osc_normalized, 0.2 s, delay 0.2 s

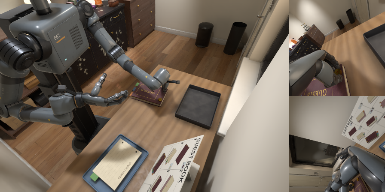R 430 -171 364, 41 89 21, 87 -31 -38, 96, tips 17 -13 122, 29 106 123, 6 107 125, -18 107 121. L 582 164 46, 1 -5 -100, 16 -99 5, 18, tips 17 -30 123, 25 -65 124, 6 -66 124, -14 -43 56. Camera 712 -590 812, -23 64 -73, 95 29 -5

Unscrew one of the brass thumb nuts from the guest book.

[0.000, 0.000, 0.000, 0.000, 0.000, 0.000, -1.00, 0.000, 0.000, 0.000, 0.000, 0.000, 0.000, 0.000, 0.000, 0.000, 0.000, 0.000, 0.000, -0.006, 0.001, 0.003, 0.005, -0.008, -0.646, 0.28, 0.000, 0.048, 0.000, 0.007, -0.045, 0.001, 0.000, -0.036, 0.000, 0.000, 0.013, 0.037]
